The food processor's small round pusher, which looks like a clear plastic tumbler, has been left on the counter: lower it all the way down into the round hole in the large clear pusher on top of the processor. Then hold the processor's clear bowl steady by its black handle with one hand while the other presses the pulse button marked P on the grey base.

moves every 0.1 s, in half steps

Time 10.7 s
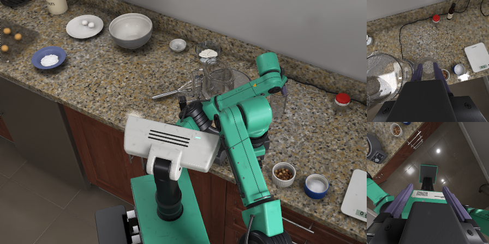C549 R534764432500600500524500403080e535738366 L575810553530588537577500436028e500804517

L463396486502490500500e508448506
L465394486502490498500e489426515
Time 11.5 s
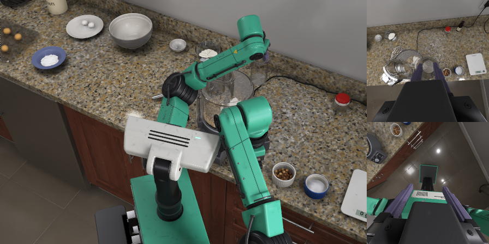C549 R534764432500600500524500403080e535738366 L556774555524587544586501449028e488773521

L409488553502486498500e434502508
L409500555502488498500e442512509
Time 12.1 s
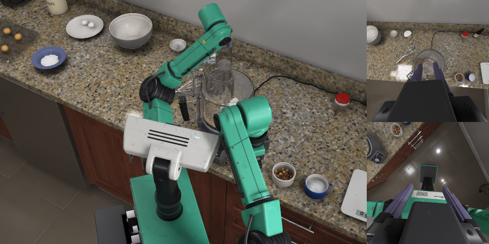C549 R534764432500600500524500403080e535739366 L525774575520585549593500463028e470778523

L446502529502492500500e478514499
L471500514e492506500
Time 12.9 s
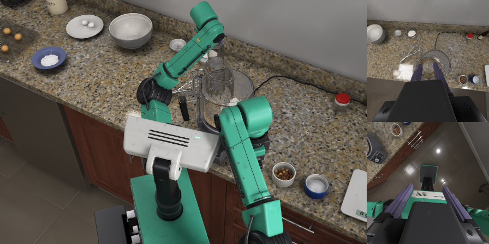C549 R534764432500600500524500403080e535738366 L520774579519585550594500465028e467780523

L498504496
L500510496
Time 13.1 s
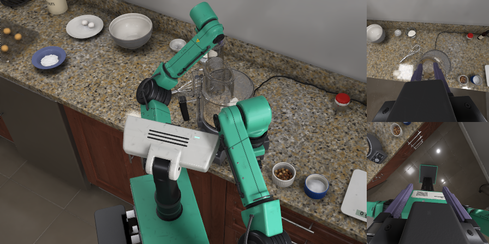C549 R534764432500600500524500403080e535738366 L520775579519585550594500465028e467780523

L500514494502500498500
L500514494504500498500
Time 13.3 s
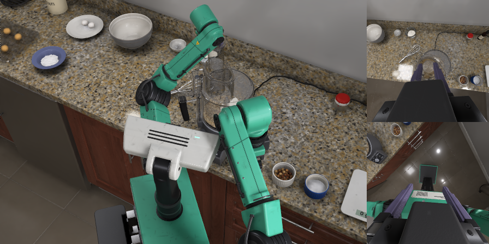C549 R534764432500600500524500403080e535738366 L520777578519584550594500465028e466782523

L498512494
L496510492
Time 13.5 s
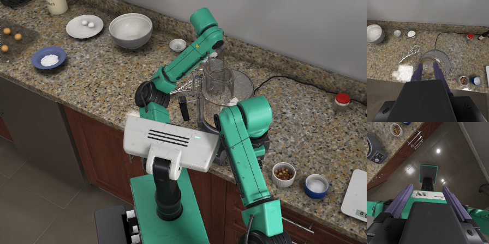C549 R534764432500600500524500403080e535738366 L520779578519584551594500465028e465784523

L496506492496500502500
L496502494492500502500
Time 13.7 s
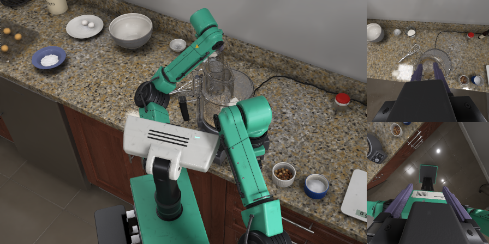C549 R534764432500600500524500403080e535738366 L520779578519585550594500465028e465784523

L498502500488500505500
L500504504484500507500
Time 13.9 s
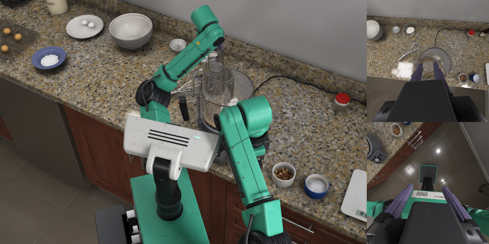C549 R534764432500600500524500403080e535738366 L520780579517587545594500465028e466783523

L502506508484500507500
L503506510486500505500
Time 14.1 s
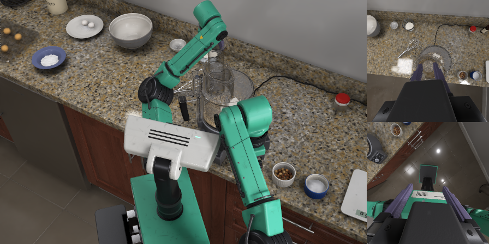C549 R534764432500600500524500403080e535738366 L521781580515590540594500465028e468779523

L500502504
L498498498
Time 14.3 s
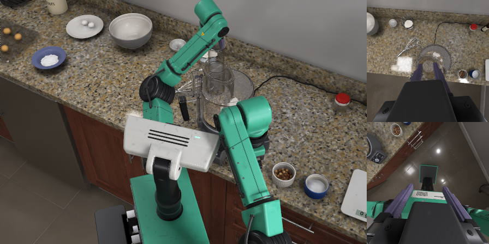C549 R534764432500600500524500403080e535738366 L521782581515591538594500465028e470777523

hold
hold
L498512500498500502500
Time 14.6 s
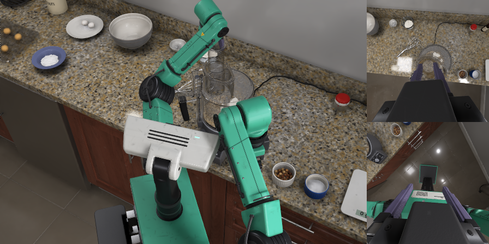C549 R534764432500600500524500403080e535738366 L521782581515591538594500465028e470778523

L500530502
L500548500498500500500
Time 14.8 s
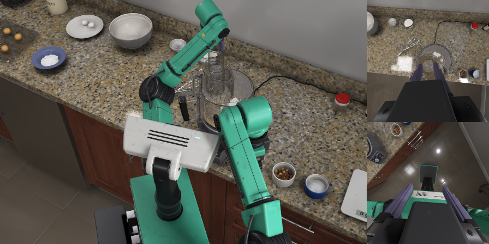C549 R534764432500600500524500403080e535738366 L521785581514592537594500465028e469779523

L498558498
L496564498
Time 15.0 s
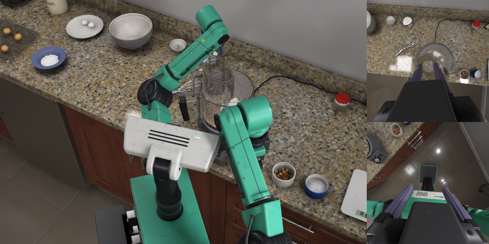C549 R534764432500600500524500403080e535738366 L521790582514592537594500465028e467783523

L498564496
L498558496
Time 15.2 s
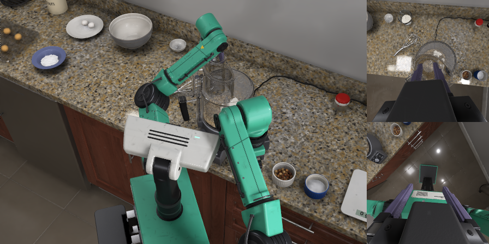C549 R534764432500600500524500403080e535738366 L521799582514592537594500465028e464788523

R500500498502500500460 L498546496
R507504514508496496460 L498532496
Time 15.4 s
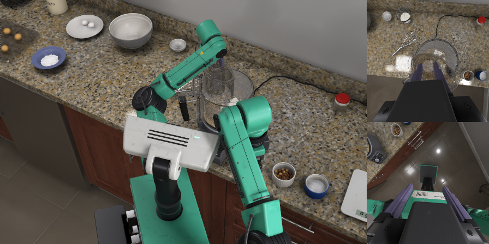C549 R534764432500600500524500403080e535738366 L521805582514592537594500465028e462791523

R514510533514492491460e515512513 L498522496
R521516553519486487460e523520519 L498512496
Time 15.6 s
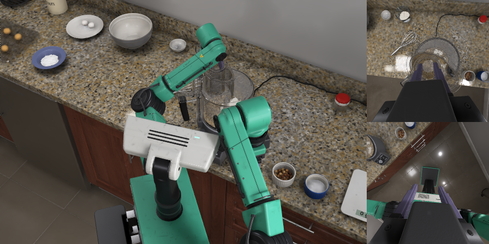C549 R536765436503600505527504404041e537740367 L521807582514592537594500465028e461792523

R526518567525482485460e517514513 L498502498500500500490
R528518573527482482500e510510507 L498498498500500500490
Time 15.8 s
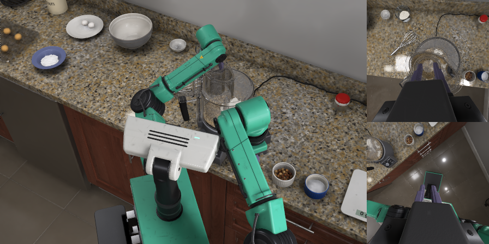C549 R539767443508599514534511406001e539741368 L521808582514592537594500465023e461793523

R526518571527482480500e512510507 L498496496500500500490
R526516569527480480500e516514505 L498496494500500500496
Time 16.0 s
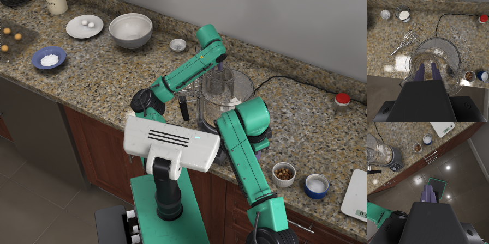C549 R542769452513596524541516410000e540742369 L521808582514592537594500465014e461793523

R526514567527480480500e516516505
R524512565527480480500e516516503
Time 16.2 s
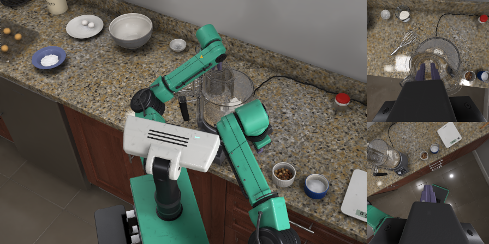C549 R545771459518592534549522415000e542744370 L521808582514592537594500465014e461793523

R522512563527478480500 L498494496
R520512563525478479500 L498474494
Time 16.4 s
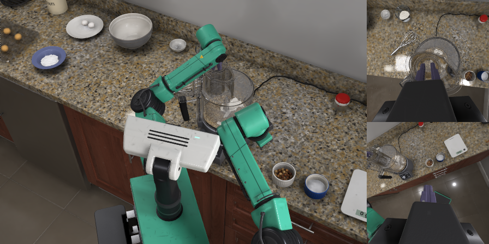C549 R547772466521588544557525422000e543746370 L521808582514592537594500465014e461792523

R517510561525478479500 L493450490
R515508557525478479500 L487430489504506498500
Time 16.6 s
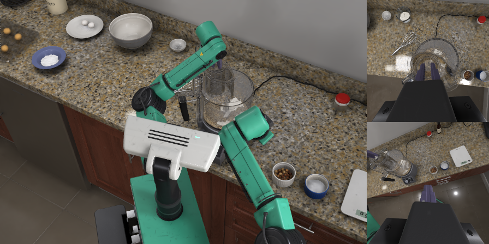C549 R549774474524582553565527429000e545748371 L521803581514592537594500465014e462790523

R513508555523478479500 L479424491508510494500
R509506556523478479500 L470446500511518489500
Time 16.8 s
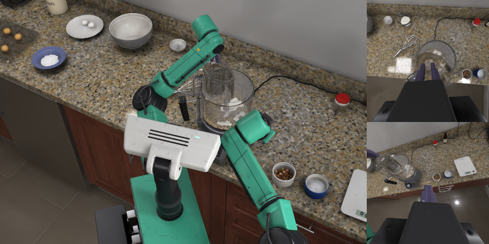C549 R551775480525575561573527437000e547750372 L519795580518591539592498461014e463789523

R505506556523478479500e511516509 L463474512513524485500
R503506554523478477500 L459492518515526483500
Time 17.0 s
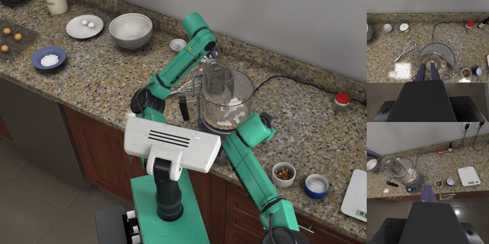C549 R552776486525568569580526445000e548752373 L515792581526587541588496453014e460792522

R499506554521476477500 L459496520515526483500
R497506552521476479500 L463496518515526483500e467532486
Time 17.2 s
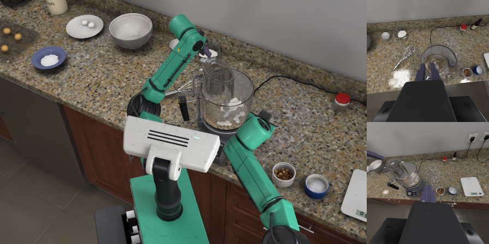C549 R552776493525561575586522454000e550754374 L511791584536583543583493444014e457797521

R497506548521476479500 L465494516515526483500
R494508544521476479500 L463492514517526483500
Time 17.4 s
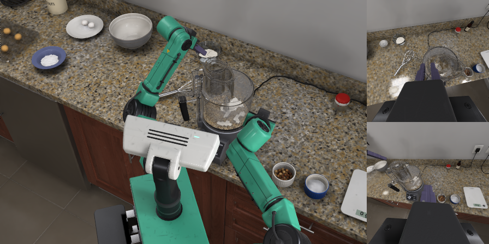C549 R552777499522553582591518464000e551756376 L507791586545578543576491436014e453801519

R490508543521476479500 L463494514517526483500
R486506543521476477500 L463494514515528483500e479516487
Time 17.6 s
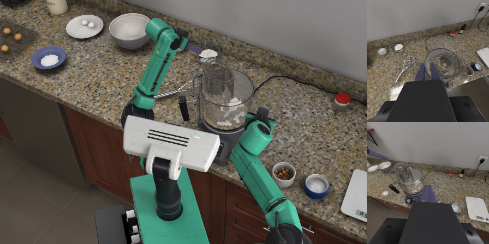C549 R551778503518546587595513473000e553760378 L503791588555572543568491428014e451804518

R482506545519476477500 L463492514515528483534
R480508543519474479500 L465488512515526483500
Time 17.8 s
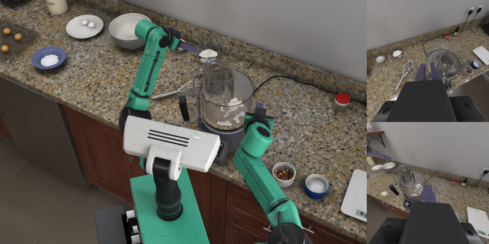C549 R550779509514538591598506483000e554764381 L499790590564566540560491420014e449805516

R478508539519474481500 L467486512515526483500
R476508535519474479500 L472484508515526483500
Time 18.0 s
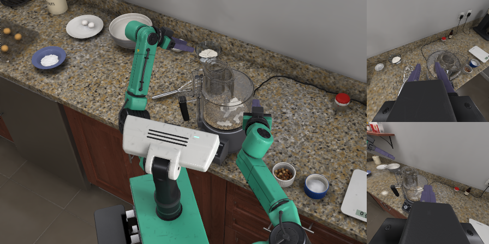C549 R547780514507531595600500493000e555769383 L495789592572559537551492414048e449805516

R474508534519474479500 L474478505515526485500e498484502
R470510532519474481500 L478470503515526485500
